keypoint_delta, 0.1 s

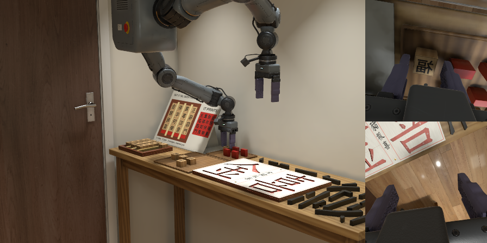R 306 310 2054, 0 100 0, 41 0 -91, 94. L 215 650 2724, 0 100 0, 59 0 -80, 50. Base. Camera 692, 0 19 98, 100 2 0

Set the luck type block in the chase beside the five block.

R500500500 L501506499476500532524500468 B500500500
